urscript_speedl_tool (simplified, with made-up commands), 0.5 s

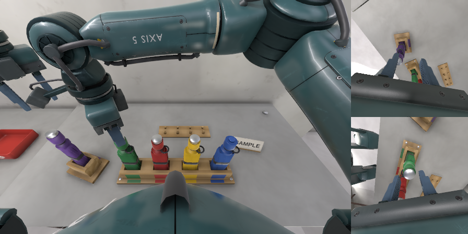R -147 259 197, 0 100 0, -51 0 86, 43. L -361 206 269, 0 100 -1, 64 1 77, 48. Base. Head 0 45. Camera 498, 0 71 71, 100 0 0

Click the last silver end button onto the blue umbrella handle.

right: speedl(in_tool([-0.215, -0.018, -0.025, -0.01, -0.11, -0.76]), a=5)
right: rq_move(142)
left: speedl(in_tool([0.000, 0.000, 0.000, 0.00, 0.00, 0.00]), a=5)
left: rq_move(143)
set_base([0.000, 0.000, 0.000])
set_head([0.00, 0.00])
